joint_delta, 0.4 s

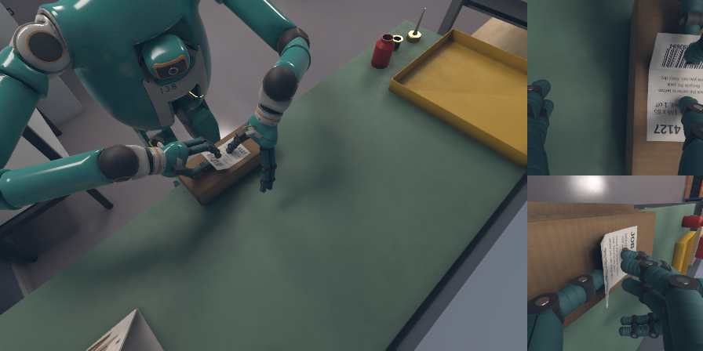R joints 45 73 -41 125 101 -46 -37, 380 -103 89, 11 76 -64, 4 64 77, 15, tips 0 -18 145, 12 14 146, -12 14 147. L joints 66 24 -38 91 73 -91 59, 459 -51 67, -6 -48 -88, -100 10 2, 126, tips 0 76 145, 12 -74 147, -12 -74 147. Torso joints 474. Base. Camera 812 -307 716, -40 35 -85, 72 69 -6

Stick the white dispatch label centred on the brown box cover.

R478526524499538498462503t500498500i500500500m500501500 L492501492512484507500500t500498501i500500500m500500500 T499 B500500500
